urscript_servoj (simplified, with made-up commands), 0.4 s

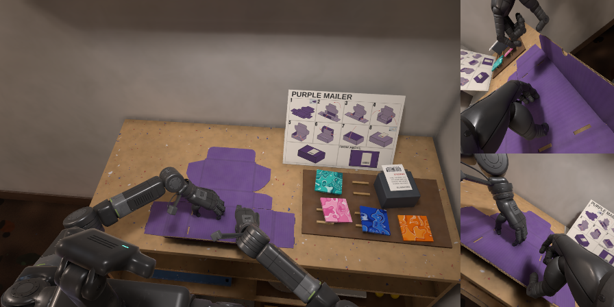R joints 23 58 -37 133 30 -65 57, 406 -196 99, 14 20 -97, 98 10 16, 28, tips 16 17 107, 16 77 107, 6 43 74, -10 41 66, -21 39 60. L joints 61 9 -69 66 82 -62 -45, 489 -75 17, 1 0 -100, 0 100 0, 57, tips 15 -12 124, 21 -84 125, 4 -84 125, -12 -86 122, -28 -88 109. Torso joints 321. Base. Camera -199 -300 1241, 62 11 -77, 12 -99 -5
right: servoj([0.3966, 1.0192, -0.6414, 2.3282, 0.5250, -1.1383, 0.9919])
right: rq_move(179)
right: set_thumb([0.016, 0.017, 0.107])
right: set_index([0.016, 0.077, 0.107])
right: set_middle([0.006, 0.043, 0.074])
right: set_ring([-0.010, 0.041, 0.066])
right: set_little([-0.021, 0.039, 0.060])
left: servoj([1.0587, 0.1622, -1.2108, 1.1579, 1.4248, -1.0781, -0.7867])
left: rq_move(102)
left: set_thumb([0.015, -0.012, 0.124])
left: set_index([0.021, -0.084, 0.125])
left: set_middle([0.004, -0.084, 0.125])
left: set_ring([-0.012, -0.086, 0.122])
left: set_little([-0.028, -0.088, 0.109])
set_torso([0.321])
set_base([0.000, 0.000, 0.0000])

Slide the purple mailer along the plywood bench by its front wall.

right: servoj([0.2778, 1.0614, -0.5783, 2.3940, 0.4878, -1.1389, 1.1701])
right: rq_move(180)
right: set_index([0.016, 0.077, 0.108])
right: set_middle([0.006, 0.043, 0.075])
right: set_ring([-0.010, 0.041, 0.067])
left: servoj([1.0499, 0.1600, -1.2189, 1.1431, 1.4204, -1.0787, -0.7946])
left: rq_move(97)
left: set_thumb([0.015, -0.010, 0.124])
left: set_middle([0.004, -0.085, 0.126])
left: set_little([-0.028, -0.087, 0.109])
set_base([0.000, 0.000, 0.0001])
